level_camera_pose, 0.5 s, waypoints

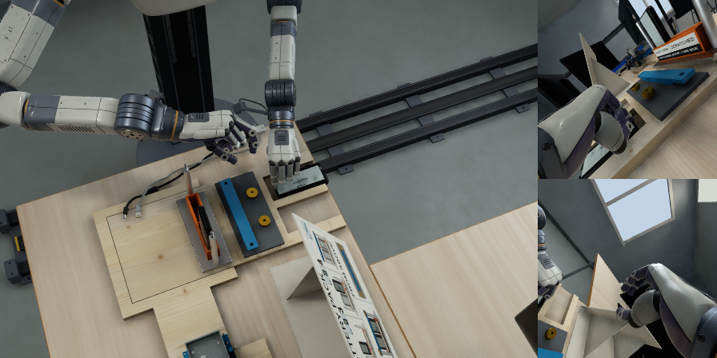R -32 1055 658, 59 75 -30, 80 -50 33, 32, tips 15 24 124, 24 70 125, 6 70 125, -10 41 66, -21 39 59. L 47 1317 728, 1 86 -52, -3 52 86, 0, tips 21 -44 80, 17 -49 125, 6 -43 75, -10 -40 66, -22 -39 60. Camera 1340, 2 87 49, 100 -2 0
R492764414559575470580450533032t500500500i500500500m500500500r500500500l500500500 L512829432501586448497552586000t500500500i500500500m500500500r500500500l500500500

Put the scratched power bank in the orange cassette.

Rr500500499l501500499 L523830437502586450496550586000i500502499
